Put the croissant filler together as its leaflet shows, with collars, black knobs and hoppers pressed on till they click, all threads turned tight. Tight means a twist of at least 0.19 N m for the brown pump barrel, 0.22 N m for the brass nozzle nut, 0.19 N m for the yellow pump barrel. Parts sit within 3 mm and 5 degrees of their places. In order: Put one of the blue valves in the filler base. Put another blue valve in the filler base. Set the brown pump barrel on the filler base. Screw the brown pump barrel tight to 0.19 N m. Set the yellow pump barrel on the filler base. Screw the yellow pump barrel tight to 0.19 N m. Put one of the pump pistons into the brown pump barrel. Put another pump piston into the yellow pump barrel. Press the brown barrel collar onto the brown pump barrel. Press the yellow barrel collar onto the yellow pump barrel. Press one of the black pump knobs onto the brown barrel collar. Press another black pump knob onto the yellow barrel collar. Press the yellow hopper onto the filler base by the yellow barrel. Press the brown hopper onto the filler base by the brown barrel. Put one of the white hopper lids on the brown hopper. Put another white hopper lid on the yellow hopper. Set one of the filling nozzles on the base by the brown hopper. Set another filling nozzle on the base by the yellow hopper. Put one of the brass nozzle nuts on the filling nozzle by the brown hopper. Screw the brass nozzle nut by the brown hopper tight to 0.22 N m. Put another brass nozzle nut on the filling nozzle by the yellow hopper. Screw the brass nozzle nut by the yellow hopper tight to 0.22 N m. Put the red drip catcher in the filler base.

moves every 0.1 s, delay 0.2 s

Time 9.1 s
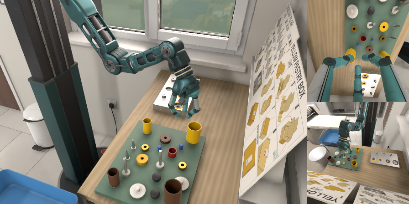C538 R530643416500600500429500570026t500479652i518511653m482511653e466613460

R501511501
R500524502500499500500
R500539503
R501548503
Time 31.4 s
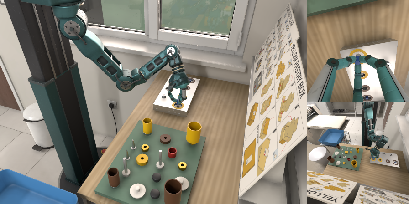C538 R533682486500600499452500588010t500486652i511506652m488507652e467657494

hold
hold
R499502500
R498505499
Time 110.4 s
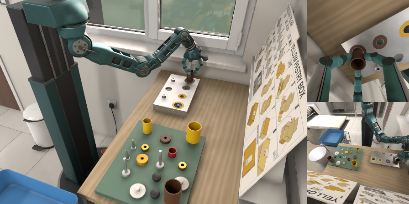C538 R555677545500600500401500485038t500473652i524514652m476514652e486652519

R500500500499554500500t500512495i487492493m514492493
R500500501500554500500t500518493i482489491m520488490
R501499500500553499500
R501499500500545499500
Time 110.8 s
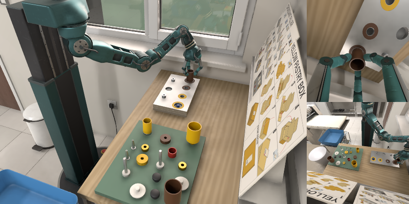C538 R555677545499600500411499546035t500473652i521512651m477513652e487646524

R501499500499535500500
R501499500500530500500
R501499500500525500500t500512496i488493495m514491494
R500499499500514500500t500512495i487493494m515490493
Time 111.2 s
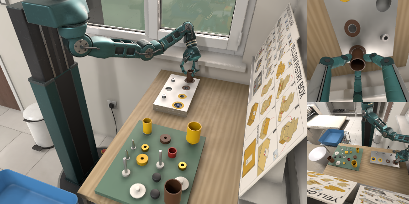C538 R555677545500600500462500592034t500474652i521512651m478513652e493628529

Rt500514494i485491493m517489492
Rt500512495i487492494m515490493
Ri488493494m514491493
Rt500507497i493496497m509494496
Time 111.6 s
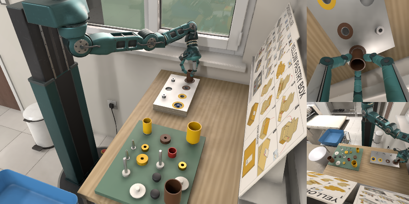C538 R555677545500600500478500598034t500474652i521512651m478513652e494621530

Rt500501500i499499500m502499500
R501499500500495500500t500499500i501500500m499500500
R501499500500484500500t500499500i501501500m499501500
R500500500500475500500t500498499i501501499m498501499
R499501499500470500500t500498500i501501500m498501500
R499501500500463500500t500498500i501501500m498501500
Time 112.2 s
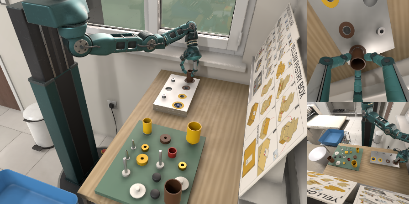C538 R555677545500600500465500593038t500472652i524514652m476514652e492630529

R500500500501453500500
R500500499501448500500t500499500i502501500m499501500
R500500499500446500500t500499500m499501500
R499500500500446500500i502501500
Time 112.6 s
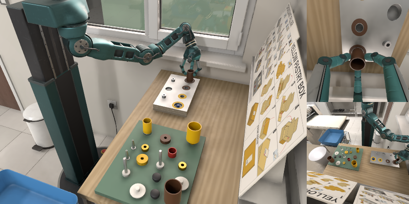C538 R555677546499600500425499566042t500470652i525514652m475515652e488642526

R500500499500446500500t500499500
R500500499500461499500
R500499499500482499500
hold
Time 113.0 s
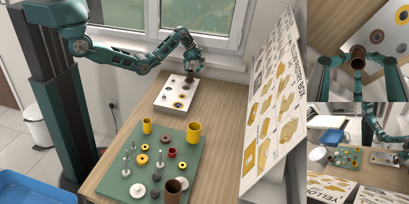C538 R555677545499600500400499495044t500469652i526515652m474515652e486651519

R500500500m499500500
hold
Rt500504500i497498500m503498500
hold
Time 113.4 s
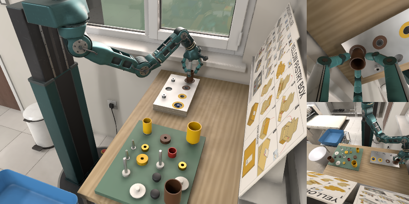C538 R555677545500600500402500479045t500469652i527515652m473515652e486653518

Rt500504500
R500500500500502500500t500504500i497498500m503498500
R500500500500516501500t500502500i497498500m503498500
R499501500500537501500t500499500i497498500m499500500
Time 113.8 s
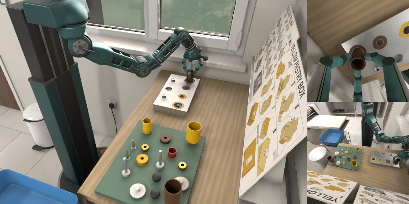C538 R555677545500600500402500479039t500473652i524514652m476514652e486653518

R499501500500550500500t500504499i496498499m504497499
R500500501500554499500t500511496i489494495m512493495
R500499501500554500500t500518493i483490491m520488490
R500499501500554500500i482489491m520488490
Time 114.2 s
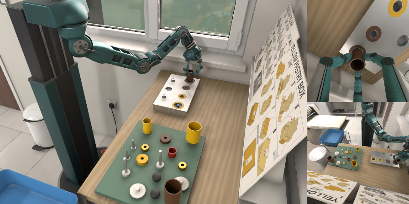C538 R555678545499600500405499532037t500473653i522513652m476514652e486650522

R500499501499547500500
R500498500499537500500i482490491
R501499500500531500500i483490492m518489491
R501499500500528500500t500511496i489493495m513492494
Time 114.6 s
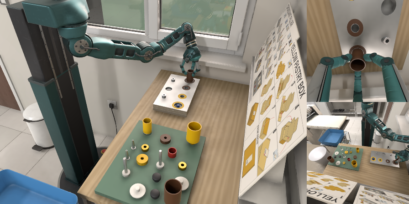C538 R555678545499600500449500586034t500475652i521512652m478513652e490637528

R500498500500518500500t500512495i487492494m514491493
Rt500514494i485491492m516490492
Rt500511495i488493494m513492494
Rt500512495i487492494m514491493
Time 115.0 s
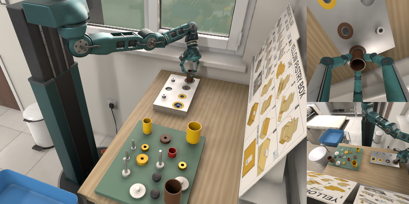C538 R555678545499600500479500598034t500475652i522512652m478513652e494620530

Rt500510496i489494495m511493495
Rt500503499i496498499m504497499
R500499500500498499500t500499500i501500500m499500500
R500499500500488499500t500499500
R500499500500477500500t500498500i501501500m498501500
R500500500500472501500t500498500i501501500m498501500
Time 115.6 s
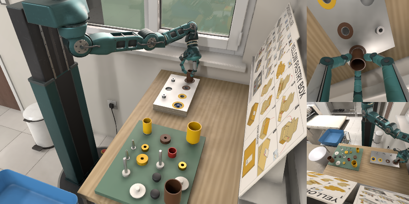C538 R555677545500600500476500597037t500473652i523513652m476514652e493626529

R500501500500467500500t500497500i502501500m497502500
R499501499500458500500i502501500m498501500
R499501499500449500500t500499500
R500500499500446500500i501501500
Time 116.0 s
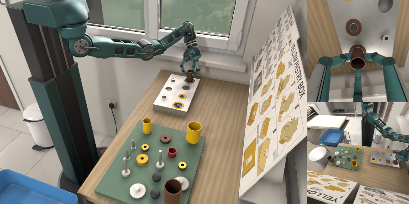C538 R555677546500600500437500577042t500470653i525514652m474515652e489640527

R500500499500446500500i501501500
R500500499500446500500t500499500m499500500
R500500499501454499500
R500500499501474499500
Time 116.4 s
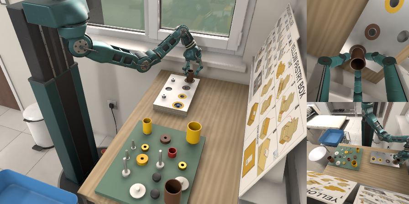C538 R555677546499600500402499521044t500469653i526515652m474515652e486649522

R500499500500491500500
hold
hold
Rt500505500i496498500m504498500
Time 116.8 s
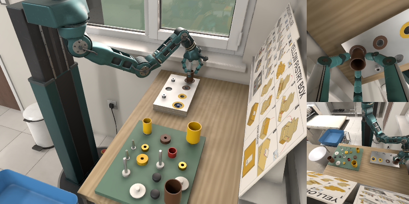C538 R555677545500600500402500478046t500469653i527515653m473515652e486653517

R500501499500501500500
Rt500505500i496497500m504498500
R499500500500505500500t500505500i495497500m504498500
R499500500500523500500t500501500i499500500m501500500
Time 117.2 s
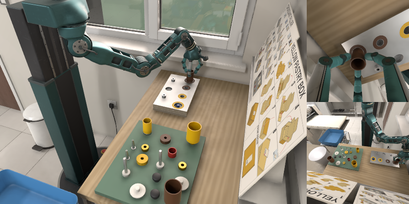C538 R555677545500600500402500479039t500473653i524514653m476514652e486653517

R499500500500542501500t500507498i492495497m508495497
R500500501500551501500t500513494i485491492m516491492
R500500501500554500500t500518492i480488489m520488489
R500499500499554499500m519489490
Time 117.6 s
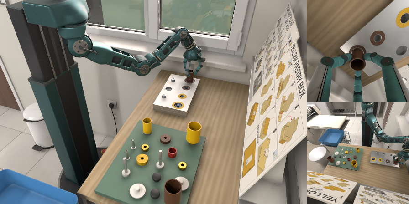C538 R555678545499600500400499509037t500473653i523513653m477513653e486651520

R500499500499552500500
R500499500499544500500
R500499500500535500500
R500499500500530500500
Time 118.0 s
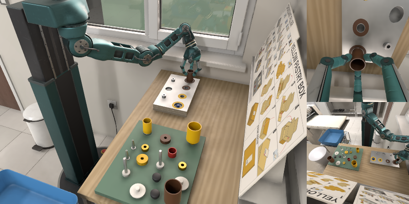C538 R555678545499600500435499576034t500474652i522512652m478512652e489639527

R500499500500525500500
R500499499500515500500
hold
hold
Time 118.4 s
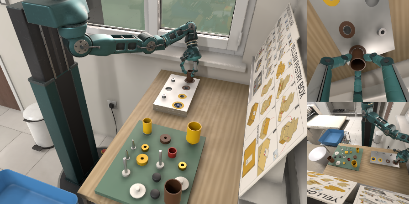C538 R555678546499600500474500597034t500474652i522512652m479512652e494623529

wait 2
Rt500511496i487492494m512493495
R500498500500497500500t500503499i497498499m503498499
R500499500500488500500t500499500i501500500m499500500
R499499500500477500500t500499500i501501500m499501500
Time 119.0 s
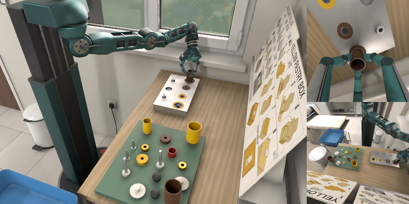C538 R555678545499600500478500598034t500474652i522513652m478513652e494621530

R499499499500472499500t500498500i501501500m498501500
R499500500500467500500t500498500i501501500m498501500
R500501500500457500500t500497500i502501500m498501500
R500500500500449500500
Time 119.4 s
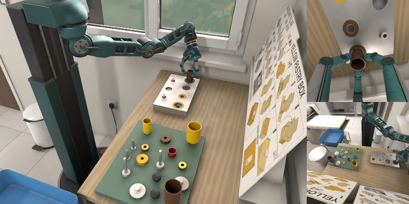C538 R555677545500600500454500589039t500472653i524514653m476514652e491633528

R500500499500446500500i502501500
R500499499501446500500m499501500
R500500499501446500500
R500500499500454499500i501501500m499501500
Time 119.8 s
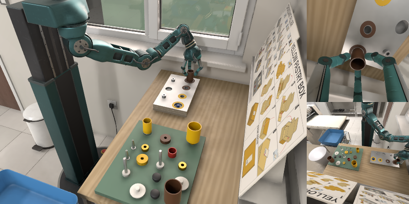C538 R555677546499600500405499530043t500469653i526515653m474515652e486649522

R500500499500474499500
hold
hold
Rt500503500i498499500m501499500
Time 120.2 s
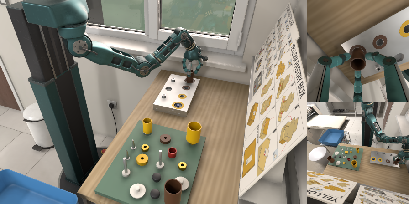C538 R555677545500600500402500479045t500469653i527515653m473515652e486653518

Rt500506500i495497500m504498500
R500500500
R500500500500504501500t500506500i495497500m504498500
R499500500500522501500t500500499i498499499m504498500
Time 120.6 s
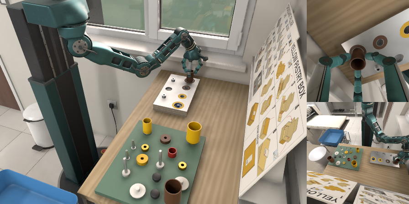C538 R555677545500600500402500479040t500473653i525514653m475514652e486653517

R499501500500542500500t500503499i498499499m501499500
R499500501499552500500t500509496i491495496m509495496
R500500501499554500500t500516494i484491492m516491492
R500500501499554500500t500519492i479488489m521488489
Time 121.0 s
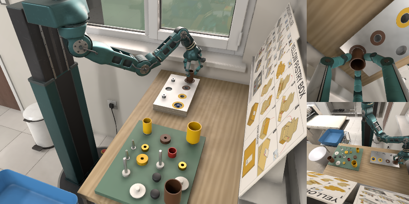C538 R555678545500600501402499519037t500473653i523513653m477513653e486649522

R500499500500552500500i480488490m519488490
R500499500500544500500
R500499500499535500500
R500499501499530500500
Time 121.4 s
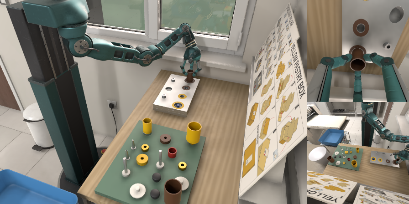C538 R555678545499600501441499581034t500475652i521512652m478513652e490636528

R500499500500525500500
R500499500501515500500
hold
hold
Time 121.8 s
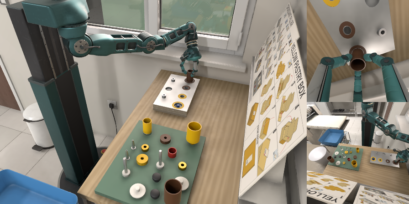C538 R555678545499600500477500597034t500475652i522512652m478513652e494620530

hold
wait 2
R500498501
hold
hold
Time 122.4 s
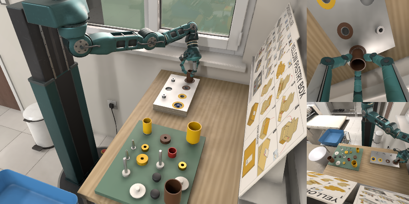C538 R555678545499600500479499598034t500475652i522512652m478513652e494620529

Rt500516493i482489491m517489491
R500498501500498499500t500507498i492495497m508495497
R500498501500488499500t500499500i500500501m500500501
R500498501500479500500t500499500i501500500m499501500
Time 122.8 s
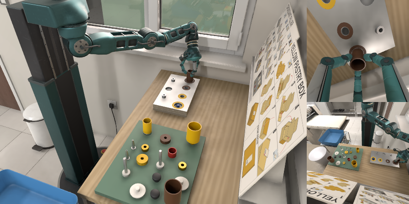C538 R555678545499600500479499598034t500475652i522513652m478513652e494621529

R500499500500474500500t500499499i501501499m499501499
R500500500500471500500t500499499i502501499m498501499
R499501500500462500500t500498499i503502499m496502500
R499501500500452500500t500497500m498501500
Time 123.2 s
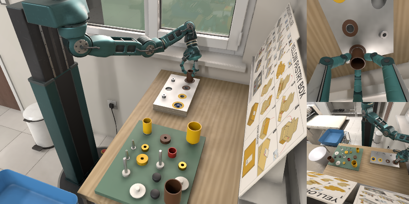C538 R555677546500600500455499589038t500472653i524514653m477513652e492632529

R500501499500447500500
R500500498500446500500m499500500
R500500499500445500500
R500500499500449499500i500500501
